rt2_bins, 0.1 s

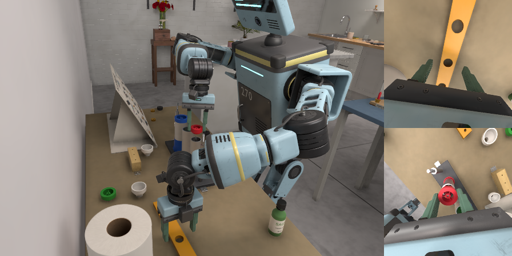R 396 126 1097, 6 14 -99, 94 -34 1, 42. L 545 418 934, 0 0 -100, -99 -13 0, 72. Base. Camera 706 910 1513, -31 -84 -45, -94 33 4

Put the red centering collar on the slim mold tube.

0 128 128 126 129 129 127 172 128 128 128 128 128 128 89 128 128 128
